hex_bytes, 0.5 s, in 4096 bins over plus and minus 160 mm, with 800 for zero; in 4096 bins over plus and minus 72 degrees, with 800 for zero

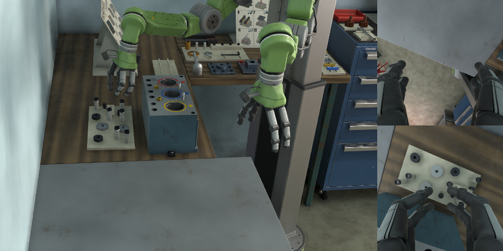R -194 876 1701, -20 97 -12, -52 0 85, 26, tips 18 -21 146, 18 21 146, -18 21 147, -18 -21 147. L 238 726 1214, 0 100 0, -52 0 85, 126, tips 18 74 147, 18 -74 147, -18 -74 147, -18 74 147. Base. Camera 1017, 3 51 86, 100 -6 0

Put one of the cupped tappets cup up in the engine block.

918935AFA800800800CBA8008008008008008008008008008008008007FB8017FD800800800000800800800800800800800800800800800800800800800
